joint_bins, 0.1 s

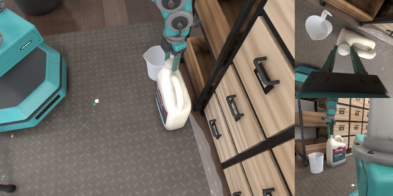R joints -18 21 -12 12 12 23 150, 617 369 292, -1 0 -100, 90 -45 -1, 40. Torso joints 99. Camera 815 -47 917, -27 36 -89, 82 58 -1

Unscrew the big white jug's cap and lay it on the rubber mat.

128 128 128 128 129 128 124 95 128
